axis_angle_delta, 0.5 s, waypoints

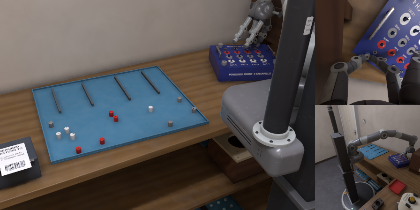R 733 -335 904, 0 0 -100, -34 94 0, 8, tips 0 -17 176, 30 124 158, 0 15 178, -30 125 157. Base. Camera -567 600 1549, 79 -28 -55, -33 -94 0

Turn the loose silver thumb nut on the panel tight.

position: 0.1 -0.1 -0.5; rotation: 0.00 0.00 -1.00 40.4; gripper: 0.8; thumb: 0.0 -0.1 -0.1; index: 0.0 0.1 -0.1; middle: 0.0 -0.1 -0.1; ring: 0.0 0.1 0.0
base: 0.0 0.0 0.0
